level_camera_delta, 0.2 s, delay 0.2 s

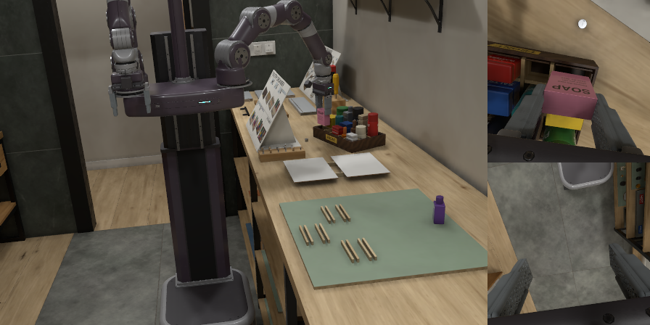R -385 389 1621, 0 100 0, 99 0 12, 94. L 307 580 2185, 1 100 0, -44 0 90, 55. Base. Camera 705, -2 34 94, 100 7 0

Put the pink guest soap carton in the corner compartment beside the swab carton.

R500500500 L499511502500500500494 B500500500
